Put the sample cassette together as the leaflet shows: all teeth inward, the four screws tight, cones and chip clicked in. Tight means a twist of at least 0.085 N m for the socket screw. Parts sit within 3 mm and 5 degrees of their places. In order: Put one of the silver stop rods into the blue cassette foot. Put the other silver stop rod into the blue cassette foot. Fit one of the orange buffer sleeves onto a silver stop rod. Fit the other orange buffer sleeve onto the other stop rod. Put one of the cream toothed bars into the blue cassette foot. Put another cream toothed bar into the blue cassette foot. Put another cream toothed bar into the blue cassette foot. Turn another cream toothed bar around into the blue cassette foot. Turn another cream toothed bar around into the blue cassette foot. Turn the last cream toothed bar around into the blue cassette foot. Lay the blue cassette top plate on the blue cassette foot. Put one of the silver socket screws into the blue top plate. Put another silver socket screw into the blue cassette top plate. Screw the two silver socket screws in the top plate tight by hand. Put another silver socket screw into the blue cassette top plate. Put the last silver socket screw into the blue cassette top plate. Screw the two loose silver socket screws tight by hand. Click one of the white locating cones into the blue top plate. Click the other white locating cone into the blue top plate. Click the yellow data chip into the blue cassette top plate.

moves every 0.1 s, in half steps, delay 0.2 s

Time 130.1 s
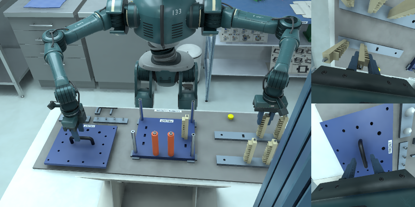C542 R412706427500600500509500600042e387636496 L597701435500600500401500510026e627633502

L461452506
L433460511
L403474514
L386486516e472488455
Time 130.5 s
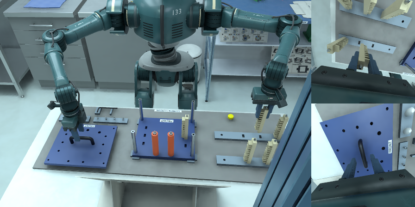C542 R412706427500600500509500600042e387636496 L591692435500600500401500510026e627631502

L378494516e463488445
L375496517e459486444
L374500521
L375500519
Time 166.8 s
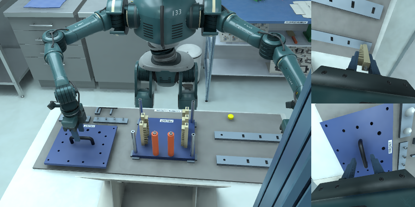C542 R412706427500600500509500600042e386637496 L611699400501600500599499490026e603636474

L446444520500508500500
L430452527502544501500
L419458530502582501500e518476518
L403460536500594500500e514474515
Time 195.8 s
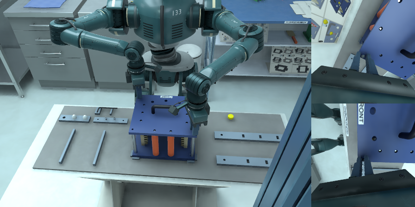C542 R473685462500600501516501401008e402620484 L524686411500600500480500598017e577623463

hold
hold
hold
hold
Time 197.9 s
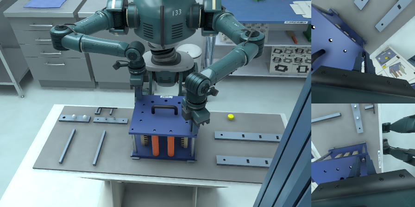C542 R473686461500600500494500600017e401626484 L524686411500600499530499405008e578627463

R499500502500374500500 L499500502500624500500
R499500502500374500500e499498502 L499500502500624500500
R500500500500376500500 L500500503502626501500
R500500500500376500500 L500500503503626500500
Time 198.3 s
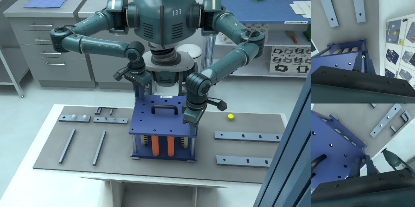C542 R473686462500600500418500558017e401627484 L524686411500600499445499417008e579627463

R500500500500374500500 L500500503501624498500
R499498502500374500500 L502500501500624500500
R499498502500376500500 L502500501500624500500
R500500500500404500500 L502500501501598498500
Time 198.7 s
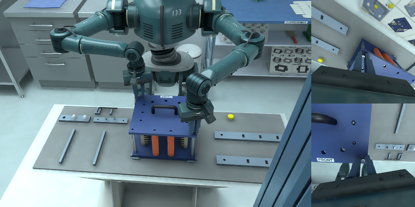C542 R473686461501600500404501472017e401628484 L524686411500600500400500491008e579629463

R502502501500450500500 L502500501501550498500
R502500501 L502500501500514500500
hold
hold
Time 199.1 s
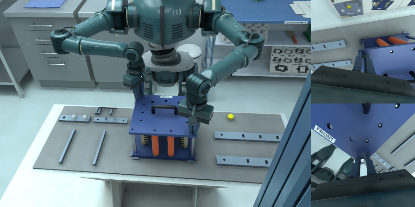C542 R473686462501600501433501425017e401629484 L524686411500600500411500546008e578629463

hold
R500500500500500500483 L502500501501500498510
L502500501501500498508
hold
hold
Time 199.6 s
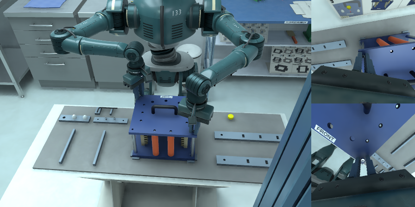C542 R473686462501600501433501425012e401629484 L524686411500600500411500546013e578629463

hold
hold
R498500499500528500500e499488502 L500500500500472500500
R498500499500574500500 L500500500500424500500
R498500499499610502500 L500500500500390500500
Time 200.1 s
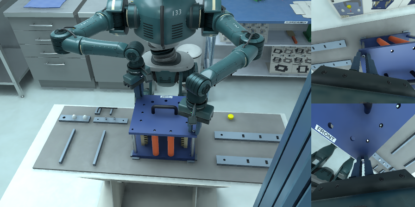C542 R473686462501600501432501427009e401629484 L524686411500600501410500545016e578629463

R498500499500624500500 L498500499500378500500
R501500498500626500500 L498500499500376500500e503492503
R501500498500624500500 L497500500500374500500
R501500498500624500500 L500500500500376500500
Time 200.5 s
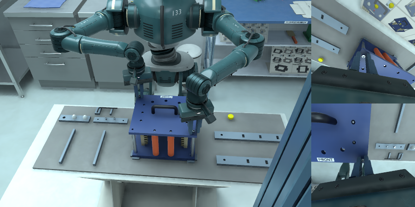C542 R473686462501600500400501495009e401628484 L524686411500600500405500469016e578629463

R501500498500624500500 L500502500500376500500
R500500497500624500500e503492500 L500500500500376500500
R500500497500626500500 L500500500500374500500e500494500
R500500497500626500500 L500500500500374500500
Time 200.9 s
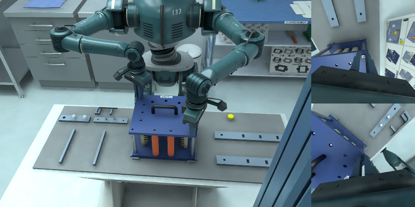C542 R473686462500600500433500575009e401627484 L524686411500600500465500406016e579628463

R500500497500624500500 L500500497500376500500
R500500497500624500500 L498502499500376500500
R500500497500626500500 L498500499500376500500
R500500497499626502500e503492500 L500500500500376500500
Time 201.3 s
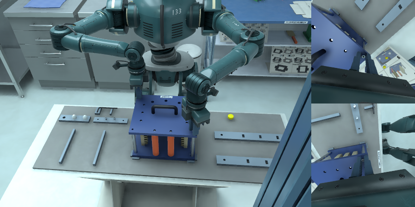C542 R473686462500600501517499599009e401626484 L524686411500600500551500414016e578627463

R500500497499624502500 L501500498500376500500e497488500
R500500497499624502500 L501500498500374500500
R500500497500626500500 L500498497500374500500
R500500497500626500500e502488501 L500500500501376498500
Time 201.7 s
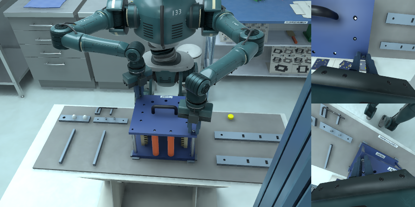C542 R473686462500600501588500548009e402624484 L524686411500600500599500487016e578626463

R500500497499624502500 L500500500501376498500
R500500497499624502500 L500500500500376500500
R500500497499624502500 L501502498500376500500
R500500497500626500500 L501502498500374500500
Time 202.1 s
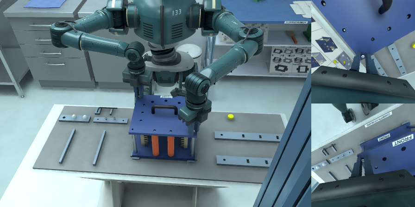C542 R473686462500600502592501461009e402623484 L524686411501600500572499569016e577625463

R498500499500624500500 L500500500500374500500
R498500499500598500500e502490501 L500500500500402500500
R498500499500550500500 L500500500500450500500
hold
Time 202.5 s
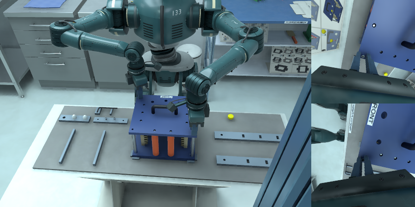C542 R473686462501600501528501404009e402622484 L524686411500600500492500600016e577624463

hold
R498500499499500502500
hold
hold
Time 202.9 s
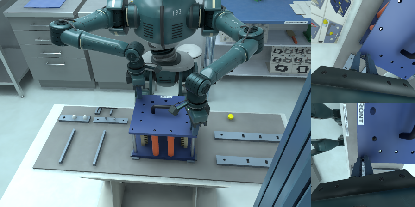C542 R473686462501600501516501401009e402621484 L524686411500600500479500598016e578624463

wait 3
L500502497
hold
hold
L500500500
R498500499500498500510 L500500500500500500483
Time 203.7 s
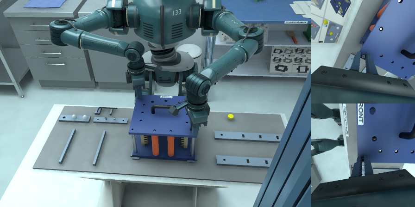C542 R473686462500600501515501401009e402621484 L524686410500600500480500598016e577624463

R498500499500498500508
hold
R500500500500500500500
R500500500500492500500 L501500498500508500500
R500500500500450500500 L501500498500550500500
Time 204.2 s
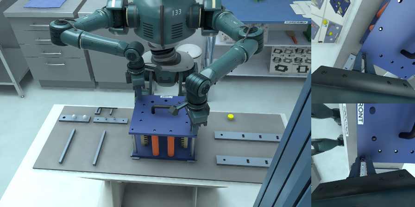C542 R473686462501600501516501401017e402621484 L524686411500600500480500598009e577624463

R500502500500404500500 L500500497500596500500
R500502500500380500500 L500500497500618500500
R501500498500376500500e501504498 L500500497500624500500
R500500497500376500500 L500500497499624502500
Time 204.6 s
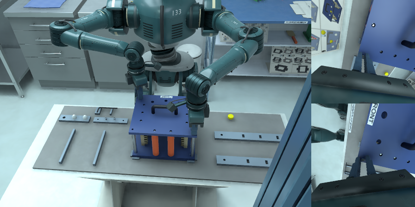C542 R473686462500600501548501412017e402622484 L524686411500600501514499599009e577624463

R500500500500376500500 L500500497499624502500e502496501
R500500500500376500500 L498500499499624502500
R500500500500374500500 L498500499498624499500
R501500498500374500500e501504498 L498500499500626500500
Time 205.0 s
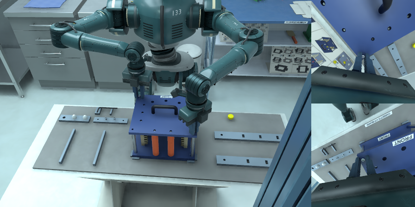C542 R473686462500600501598500483017e402623484 L524686411500600501586499551009e577625463

R501500498498376499500 L498500499500626500500
R500500500498376499500 L498500499499624502500
R500500500500374500500 L498500499499624502500
R500500500500376500500e500502500 L500500500499626502500
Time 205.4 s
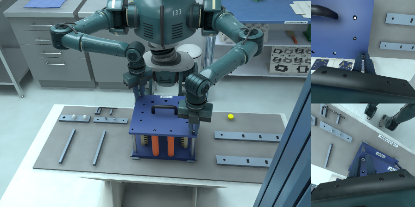C542 R473686461500600501575500566017e402625484 L524686411501600500594499465009e577626463

R500500500500376500500 L500500500500626500500
R500500500500376500500 L500500500500624500500
R500500500500374500500 L500500500500624500500
R500500500500376500500 L500500500500624500500
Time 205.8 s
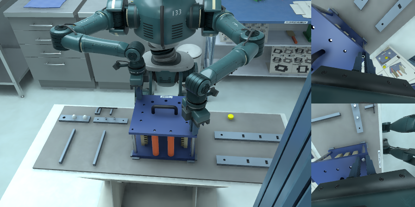C542 R473686461500600500495500600017e401626484 L524686411500600499530499405009e578627463

R499500502500376500500e499498502 L500500500500624500500
R499500502500374500500 L500500500500626500500
R500500500500374500500 L500500500500626500500
R500500500500376500500 L500500500500624500500e500498500
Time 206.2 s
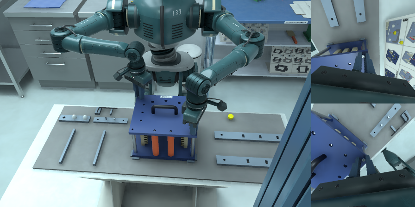C542 R473686462500600500419500558017e401627484 L524686411500600499445499417009e579628463

R500500500500376500500 L500500500501624498500
R500500500500376500500 L501500498501626498500
R498502499500384500500 L501500498500616500500
R500500500500424500500 L501500498500574500500
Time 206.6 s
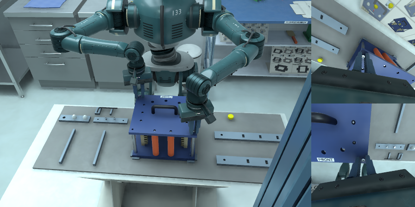C542 R473686462501600501404501472017e401628484 L524686411500600500400500491009e578629463

R500500500500470500500 L501500498500530500500
hold
hold
R500500500500500500483 L501500498500498500510
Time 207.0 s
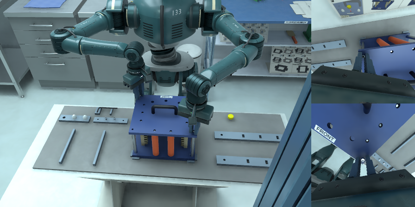C542 R473686462501600501433501425017e401629484 L524686411500600501411500546009e578629463

L501500498500498500508
hold
hold
R500500497500510500500 L499500502500492500500
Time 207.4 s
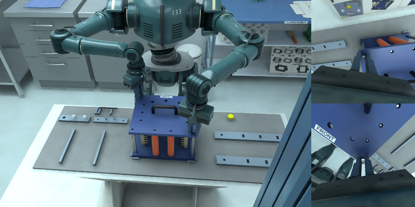C542 R473686462501600501434501425009e401629484 L524686411500600501411500546018e578629463

R500500497500550500500 L499500502500450500500
R500500497499596502500e500492500 L500500500500404500500
R501500498499620502500 L500500500500380500500
R501500498500626500500 L500500500500376500500
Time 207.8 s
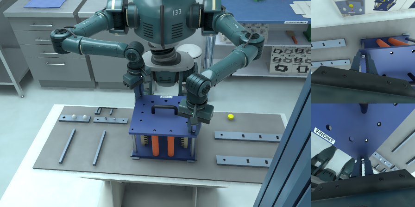C542 R473686462501600501424501435009e401629484 L524686411500600501406500533017e578629463

R501500498500626500500e500494500 L500500500500376500500
R500500497500626500500 L500500500500376500500
R500500497500626500500 L500500500500376500500e500492500
R500500497498624499500 L498502499500376500500
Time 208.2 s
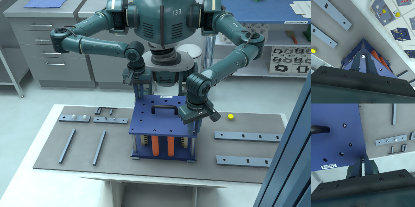C542 R473686462500600501401500517009e401628484 L524686411500600500414500449017e579629463

R500500497499624502500 L498500499500376500500
R500500497499626502500e503488500 L500500500500374500500
R500500497500626500500 L500500500500374500500e496490499
R500500497498624499500 L500500500500376500500
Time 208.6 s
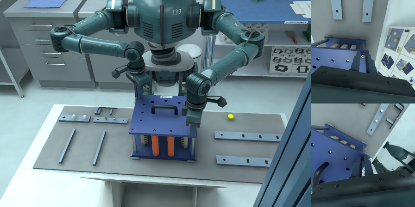C542 R473686462500600501452499588009e401627484 L524686411500600500486500401017e578628463

R500500497498624499500 L498500499500376500500
R500500497499626502500 L498500499500376500500
R500500497499626502500e504490498 L500500497500376500500
R500500497500626500500 L501500498500374500500
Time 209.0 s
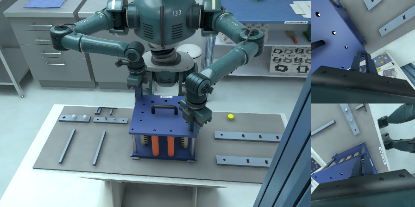C542 R473686462500600501539499592009e401626484 L524686411500600499569500428017e578626463

R500500497500624500500 L501502498500374500500
R500500497500624500500e502488501 L500502500500376500500
R500500497500626500500 L498500499500376500500
R500500497499626502500 L500498500500376500500
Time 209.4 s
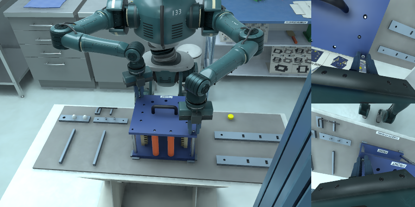C542 R473686462500600501596500527009e401624484 L524686411500600500600500510017e578625463

R500500497499626502500 L501500498500376500500
R498500499500624500500 L501502498500376500500
R498500499500624500500 L500500500500374500500
R498500499500618500500 L500500500500382500500
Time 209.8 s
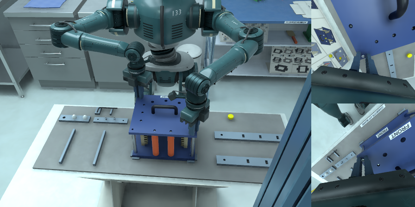C542 R473686462500600501581501441009e402622484 L524686411501600500555500584017e578624463

R498500499500576500500e502488501 L500500500500424500500
R498500499500530500500
hold
hold
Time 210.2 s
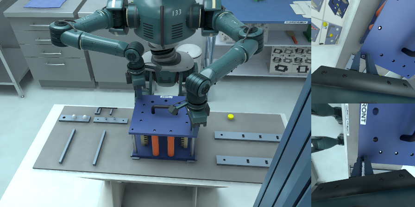C542 R473686462501600501518501402009e401621484 L524686411500600500481500598017e577624463

R498500499499500502510 L500500500500500500483
R498500499499500502508
R500500500500498500500
hold
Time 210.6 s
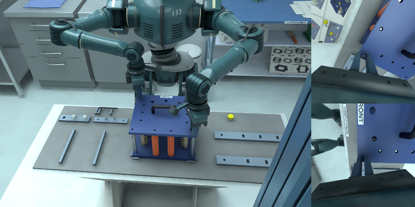C542 R473686462501600501515501401011e402621484 L524686411500600500480500598014e577624463

R500500500500492500500 L500500497500508500500
R500500500500450500500 L500500497500550500500
R500500500500404500500 L500500497500596500500
R500500497500380500500 L500500497500620500500
